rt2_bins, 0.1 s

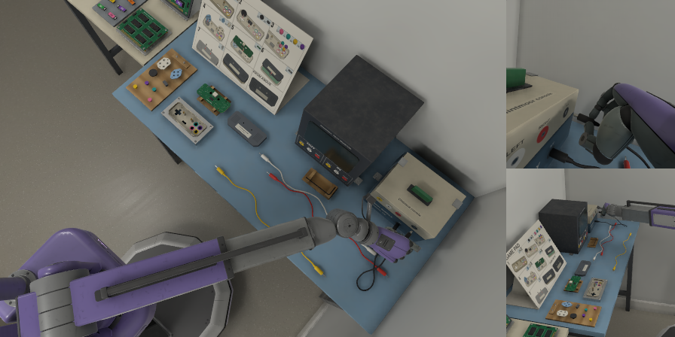R 704 -538 87, 47 -40 -79, -5 -90 42, 0, tips 18 36 105, 19 58 104, 7 33 76, -8 29 69, -17 30 61. Base. Camera 370 -277 1056, 22 21 -95, 64 -77 -2

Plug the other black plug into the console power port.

0 130 128 128 128 131 131 254 127 128 128 128 128 128 128 128 129 128 128 128 128 129 129 128 128 128
